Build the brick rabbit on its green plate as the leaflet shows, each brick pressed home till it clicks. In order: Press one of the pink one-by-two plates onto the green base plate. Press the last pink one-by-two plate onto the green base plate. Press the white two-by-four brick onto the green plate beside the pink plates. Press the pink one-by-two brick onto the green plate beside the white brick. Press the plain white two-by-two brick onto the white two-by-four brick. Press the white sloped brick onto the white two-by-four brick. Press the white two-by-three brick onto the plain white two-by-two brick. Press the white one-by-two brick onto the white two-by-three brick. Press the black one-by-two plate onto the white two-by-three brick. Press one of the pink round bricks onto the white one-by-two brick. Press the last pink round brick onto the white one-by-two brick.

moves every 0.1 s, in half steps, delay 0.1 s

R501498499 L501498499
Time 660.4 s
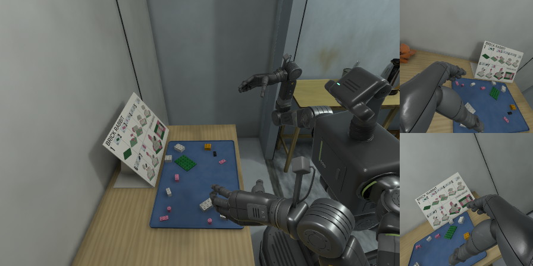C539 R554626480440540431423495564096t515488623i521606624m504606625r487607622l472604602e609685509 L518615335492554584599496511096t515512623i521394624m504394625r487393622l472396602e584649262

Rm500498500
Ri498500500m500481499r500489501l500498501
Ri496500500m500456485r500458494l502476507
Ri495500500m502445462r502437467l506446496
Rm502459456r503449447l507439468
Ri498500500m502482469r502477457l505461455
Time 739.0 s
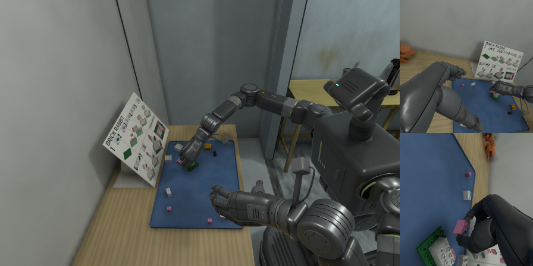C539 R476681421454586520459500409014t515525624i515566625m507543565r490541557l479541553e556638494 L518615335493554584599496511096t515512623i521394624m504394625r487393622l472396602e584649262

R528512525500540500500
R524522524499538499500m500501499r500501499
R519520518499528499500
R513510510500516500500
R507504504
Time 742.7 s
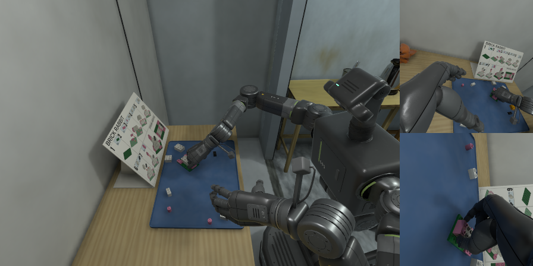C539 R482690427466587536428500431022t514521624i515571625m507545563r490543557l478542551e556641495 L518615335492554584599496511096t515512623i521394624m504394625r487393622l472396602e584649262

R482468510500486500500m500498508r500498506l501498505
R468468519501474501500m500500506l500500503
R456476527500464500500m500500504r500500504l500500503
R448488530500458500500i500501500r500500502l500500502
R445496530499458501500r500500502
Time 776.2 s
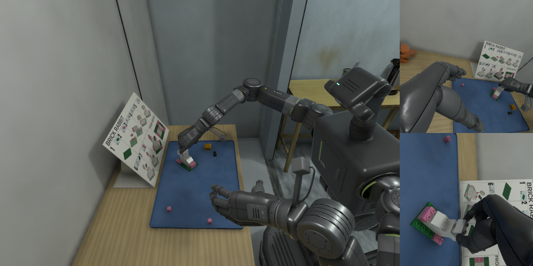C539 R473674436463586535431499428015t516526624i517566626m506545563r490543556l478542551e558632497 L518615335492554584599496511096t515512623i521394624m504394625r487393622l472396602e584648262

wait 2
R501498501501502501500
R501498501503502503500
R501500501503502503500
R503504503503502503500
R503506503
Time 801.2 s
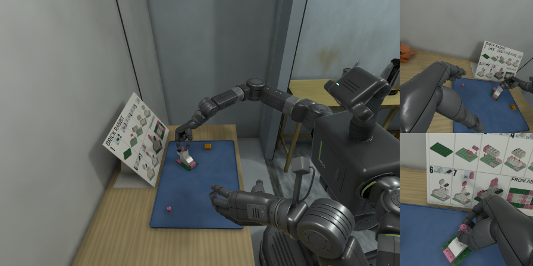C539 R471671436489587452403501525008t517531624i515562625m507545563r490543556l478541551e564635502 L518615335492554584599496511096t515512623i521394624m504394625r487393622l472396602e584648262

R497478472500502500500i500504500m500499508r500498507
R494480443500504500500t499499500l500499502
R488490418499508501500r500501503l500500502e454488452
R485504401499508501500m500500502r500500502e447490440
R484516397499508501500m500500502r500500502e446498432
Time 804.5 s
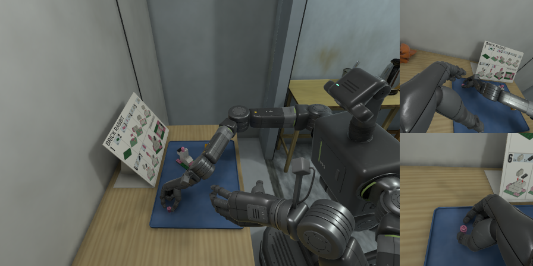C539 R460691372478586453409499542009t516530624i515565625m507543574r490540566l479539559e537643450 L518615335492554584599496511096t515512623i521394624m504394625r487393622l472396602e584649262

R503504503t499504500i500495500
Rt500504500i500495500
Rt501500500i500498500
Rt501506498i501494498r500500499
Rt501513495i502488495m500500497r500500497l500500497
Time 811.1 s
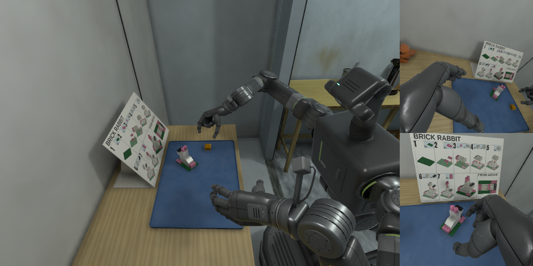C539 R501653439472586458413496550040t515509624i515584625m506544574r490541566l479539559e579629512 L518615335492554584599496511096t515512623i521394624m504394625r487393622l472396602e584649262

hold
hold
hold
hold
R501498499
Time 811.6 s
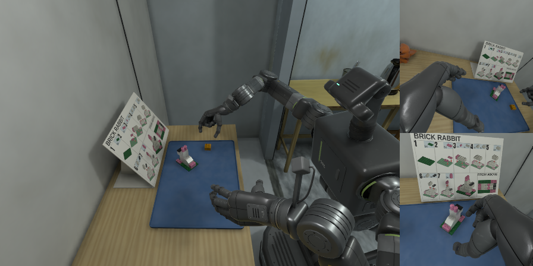C539 R502653439473586458413497549040t515509624i515584625m506544574r490541566l478539559e579629513 L518615335493554584599496511096t515512623i521394624m504394625r487393622l472396602e584649262

hold
R501498499
hold
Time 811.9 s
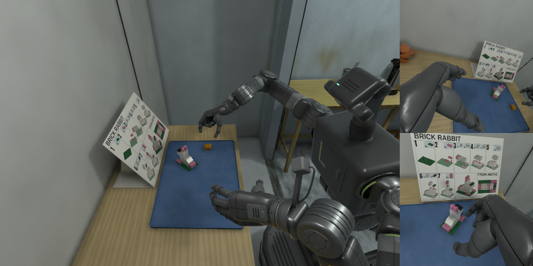C539 R502653439473586458413497549040t515509624i515584625m506544574r490541566l478539559e579629512 L518615335492554584599496511096t515512623i521394624m504394625r487393622l472396602e584649262

hold
hold
hold
hold
hold
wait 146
done
